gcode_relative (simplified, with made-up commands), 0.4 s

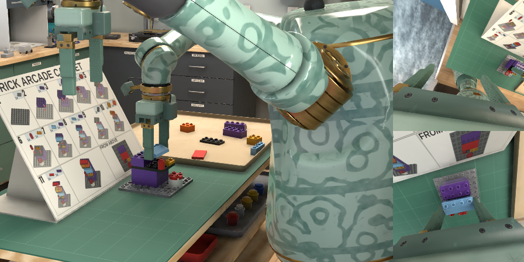R 423 -154 85, 0 0 -100, -20 -98 0, 63. L 446 216 307, 0 0 -100, 0 -100 0, 110. Base. Camera 51 1220 499, 19 -95 -25, -98 -20 1

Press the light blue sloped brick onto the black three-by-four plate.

T1 G91 G1 X-0.8 Y-0.5 Z-4.3 A-3.0 B-9.2 C0.6 S52.8
